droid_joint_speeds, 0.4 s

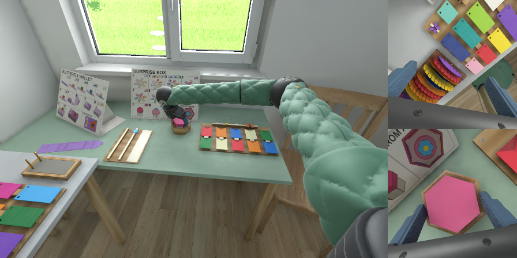R joints 85 41 -98 88 -118 88 -68, 908 -315 66, 21 -39 -90, -88 -48 0, 86. L joints -60 79 89 125 102 -116 27, 434 612 378, 0 0 -100, 0 -100 0, 110. Torso joints 560. Head -25 37. Camera 139 -34 624, 72 -34 -60, -43 -90 1

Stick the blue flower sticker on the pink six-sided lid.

[0.07, 0.00, 0.03, 0.03, 0.05, 0.08, -0.02, 0.58, 0.00, 0.00, 0.00, 0.00, 0.00, 0.00, 0.00, 0.00, 0.000, 0.00, 0.00]
